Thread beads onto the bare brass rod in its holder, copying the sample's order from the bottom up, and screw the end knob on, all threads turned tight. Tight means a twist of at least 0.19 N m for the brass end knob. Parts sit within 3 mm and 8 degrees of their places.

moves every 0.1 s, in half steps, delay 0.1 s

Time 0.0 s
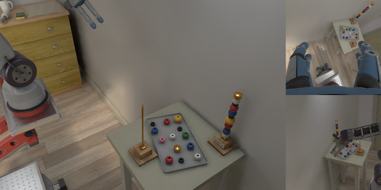C539 R450592488559579485520467408126t518426647i518574647m482574647r482426647e350524430

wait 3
R500502500e501488504
Re502478506
Re503472508
Re503470509
Re503466509
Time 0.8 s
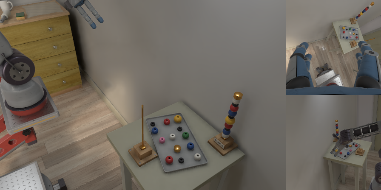C539 R450592488559579485520467408126t518426647i518574647m482574647r482426647e351520431

Re505462513
Re507458514
Re508452516
Re509450518
Re509450520
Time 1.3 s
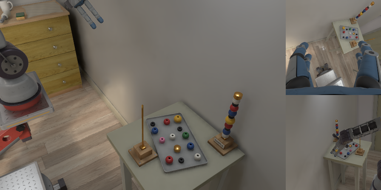C539 R450592488559579485520467408126t518426647i518574647m482574647r482426647e352510434

Re512450521
Re512450523
Re512452523
Re514454522
Re514456522
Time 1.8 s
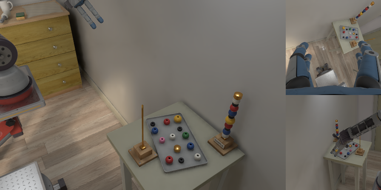C539 R451592488559579485520467408126t518426647i518574647m482574647r482426647e355497439

Re514456522
R497500499e515458524
Re515458524
Re517462524
Re514470521
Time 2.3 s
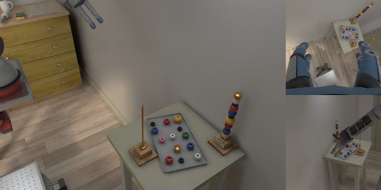C539 R450592488559579485520467408126t518426647i518574647m482574647r482426647e359486445

Re510478516
Re508482510
R498498501e505486507
Re502490506
hold
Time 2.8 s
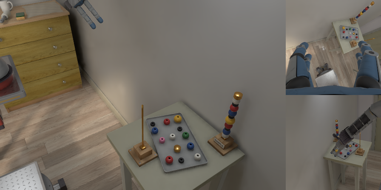C539 R450592488560579485520467408126t518426647i518574647m482574647r482426647e362480450

hold
hold
R503510497502502506500t500503500i500498500m500498500r500502500
R509526497505506513500t500506500i500494500m500494500r500506500
R522546496511510519500t500509500i500491500m500491500r500509500
